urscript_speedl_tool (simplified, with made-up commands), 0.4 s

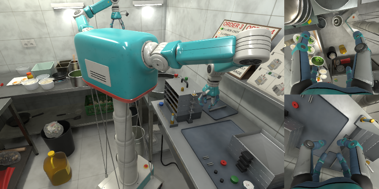R 354 516 735, -1 100 2, -3 -2 100, 41, tips 0 -27 123, 27 0 123, 0 27 123, -27 0 123. L -208 210 1403, 0 100 0, 76 0 -65, 126, tips 0 73 123, 73 0 123, 0 -73 123, -73 0 123. Base. Camera 746, -1 52 86, 100 2 0

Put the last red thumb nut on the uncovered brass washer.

right: speedl(in_tool([-0.036, -0.248, 0.167, 0.01, 0.00, -0.34]), a=5)
right: rq_move(173)
right: set_thumb([0.000, 0.000, 0.000])
right: set_index([0.000, 0.000, 0.000])
right: set_middle([0.000, 0.000, 0.000])
right: set_ring([0.000, 0.000, 0.000])
left: speedl(in_tool([0.000, 0.000, 0.000, 0.00, 0.00, 0.00]), a=5)
left: rq_move(0)
left: set_thumb([0.000, 0.000, 0.000])
left: set_index([0.000, 0.000, 0.000])
left: set_middle([0.000, 0.000, 0.000])
left: set_ring([0.000, 0.000, 0.000])
set_base([0.000, 0.000, 0.000])
